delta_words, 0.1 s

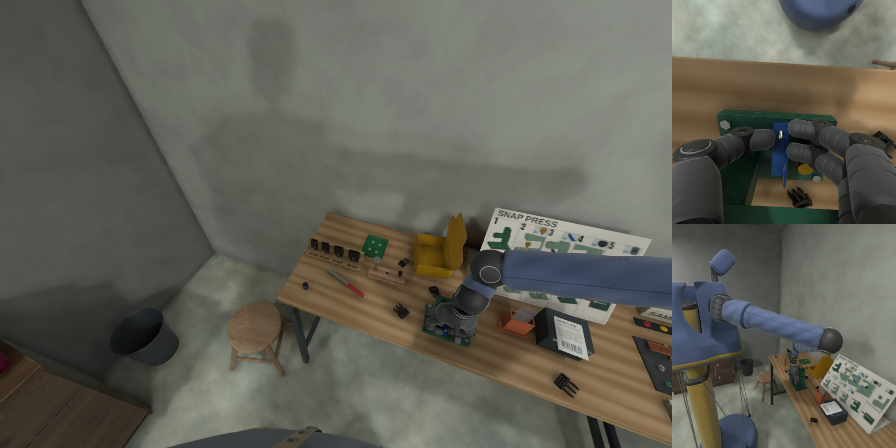R 358 857 360, 4 99 10, -93 1 36, 13, tips 0 -22 160, 15 14 161, -15 14 160. Base. Camera 882, 0 70 71, 100 1 0

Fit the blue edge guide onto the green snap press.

R right 0 tipaway 0 open 5t500497500i500503500m500503500 B500500500
